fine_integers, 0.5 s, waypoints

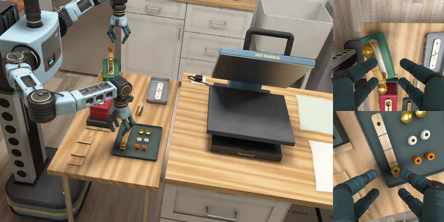R 486 -238 103, -1 1 -100, 94 -33 -1, 34, tips 18 -25 131, 19 25 131, -19 24 131, -19 -24 131. L 361 267 261, 0 0 -100, 100 -1 0, 35, tips 18 26 131, 19 -25 131, -19 -25 131, -19 25 131. Base. Camera 736 -1334 1090, -4 79 -61, 99 12 9
48599,-23807,10306,-25549,-18132,51,3379,1824,-2481,13125,1857,2518,13138,-1857,2429,13114,-1857,-2433,13119,36074,26677,26111,-22291,-22122,-41,3456,1838,2553,13067,1857,-2523,13095,-1857,-2523,13095,-1857,2538,13099,0,0,0

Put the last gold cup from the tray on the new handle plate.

50180,-26918,7171,-22135,-22312,0,3377,1824,-2515,13122,1857,2483,13131,-1857,2393,13133,-1857,-2399,13138,36071,26663,26121,-22291,-22120,-40,3452,1838,2490,13063,1857,-2528,13089,-1857,-2527,13089,-1857,2504,13092,-7,3,1
